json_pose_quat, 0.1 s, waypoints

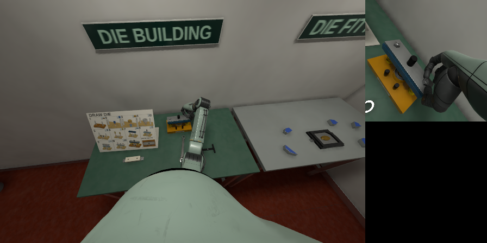R 715 -111 111, -1 0 -100, 91 42 -1, 6, tips 15 38 127, 31 73 130, 8 53 86, -13 49 78. Base. Head -6 52. Camera 105 -8 846, 61 -6 -79, -10 -99 0
{"arm": {"position": [0.715, -0.111, 0.111], "rotation": [0.004, -0.536, -0.844, 0.001], "gripper": 0.006, "thumb": [0.015, 0.038, 0.127], "index": [0.031, 0.073, 0.130], "middle": [0.008, 0.053, 0.086], "ring": [-0.013, 0.049, 0.078]}, "base": [0.000, 0.000, 0.000], "head": [-0.101, 0.909]}

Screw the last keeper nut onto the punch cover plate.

{"arm": {"position": [0.715, -0.111, 0.110], "rotation": [0.004, -0.538, -0.843, 0.003], "gripper": 0.000, "thumb": [0.009, 0.043, 0.127], "index": [0.037, 0.069, 0.130], "ring": [-0.013, 0.049, 0.076]}}
